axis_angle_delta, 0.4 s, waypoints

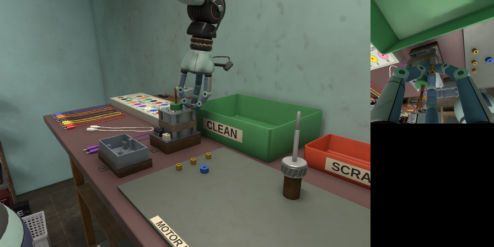R 529 143 122, -13 11 -99, -76 -65 3, 9, tips 0 -13 146, 10 7 147, -11 5 146. Base. Camera 93 -427 300, 55 77 -31, 80 -59 -5

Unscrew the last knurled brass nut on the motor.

position: 0.0 0.0 0.1; rotation: 0.13 -0.12 0.98 54.5; gripper: 0.0; thumb: 0.0 0.9 -0.4; index: -1.2 -0.9 -0.7; middle: 1.3 -0.4 -0.6
base: 0.0 0.0 0.0
